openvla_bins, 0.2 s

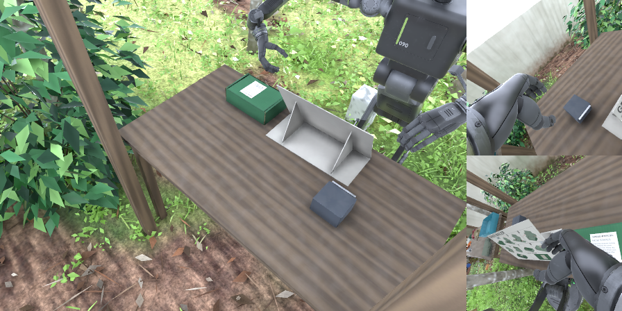R 202 -400 1397, 84 53 -8, -54 84 -3, 52, tips 14 14 125, 21 80 126, 4 81 125, -13 81 122, -27 83 109. L 507 -49 932, -24 57 78, 91 -15 39, 57, tips 15 -11 124, 21 -82 125, 4 -83 125, -13 -83 122, -28 -86 109. Base. Camera 1898, -1 -64 -77

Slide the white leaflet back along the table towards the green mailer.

done
